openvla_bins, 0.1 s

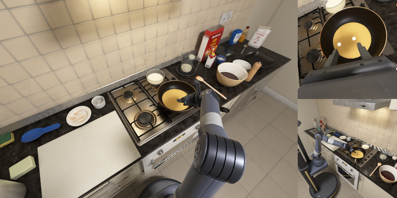R 215 -4 824, -28 0 96, 90 -36 26, 62. Base. Camera 792, -1 -63 -78

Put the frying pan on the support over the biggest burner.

141 129 127 128 119 117 144 128 128 128
